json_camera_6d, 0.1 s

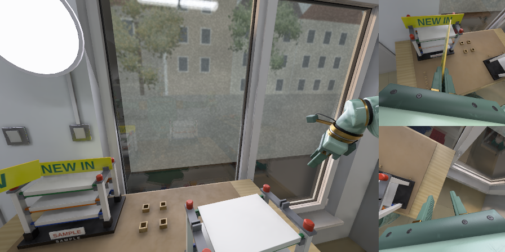R 450 124 503, -7 77 64, 70 -42 58, 40. L -512 142 248, 15 54 83, 97 9 -24, 3. Base. Head -10 15. Camera 608, 0 -97 -26
{"right": {"position": [0.450, 0.124, 0.503], "rotation": [-0.714, -0.486, 0.504, 0.696, -0.418, 0.584], "gripper": 0.040}, "left": {"position": [-0.512, 0.142, 0.248], "rotation": [0.207, -0.835, 0.509, 0.966, 0.093, -0.242], "gripper": 0.003}, "base": [0.000, 0.000, 0.000], "head": [-0.180, 0.262]}

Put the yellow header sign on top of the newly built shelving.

{"right": {"position": [0.451, 0.124, 0.503], "rotation": [-0.714, -0.486, 0.504, 0.696, -0.417, 0.584], "gripper": 0.040}, "left": {"position": [-0.454, 0.143, 0.246], "rotation": [0.323, -0.812, 0.486, 0.907, 0.118, -0.405], "gripper": 0.000}, "base": [0.000, 0.000, 0.000], "head": [-0.183, 0.262]}
